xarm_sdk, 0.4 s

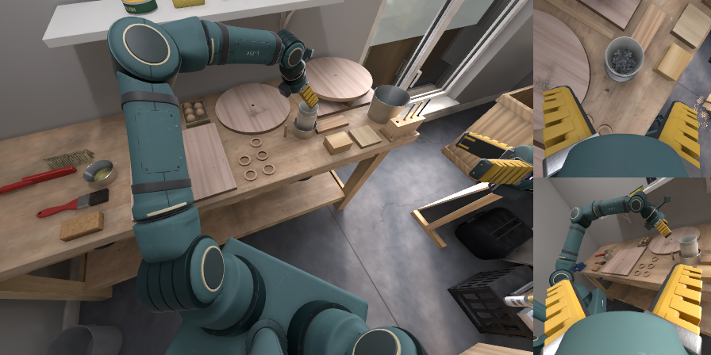R 445 -211 366, 10 99 -7, 93 -12 -34, 87. L 676 176 217, 39 -16 -91, -38 -92 0, 87. Camera 73 28 656, 49 22 -84, 41 -91 0
right.set_servo_cartesian([445.0, -211.3, 366.0, -101.7, -69.8, 5.3])
right.set_gripper_position(848)
left.set_servo_cartesian([676.4, 176.3, 216.7, -180.0, -24.8, -22.4])
left.set_gripper_position(845)

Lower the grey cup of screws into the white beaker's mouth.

finish()
